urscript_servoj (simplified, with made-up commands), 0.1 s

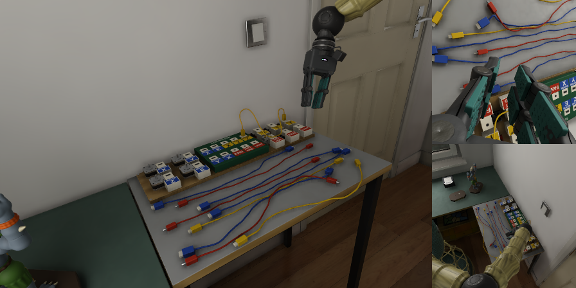R joints 138 45 25 111 -33 -52 52, 649 -245 901, -15 43 -89, 54 79 28, 23. Torso joints 551. Base. Camera 182 390 1174, 76 -46 -46, -56 -82 -11
servoj([2.4087, 0.7910, 0.4395, 1.9418, -0.5746, -0.9060, 0.9075])
rq_move(204)
set_torso([0.551])
set_base([0.000, 0.000, 0.0000])

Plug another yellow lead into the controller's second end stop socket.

servoj([2.3787, 0.7679, 0.4620, 2.0022, -0.4867, -0.8334, 0.9851])
set_base([0.000, 0.000, 0.0003])
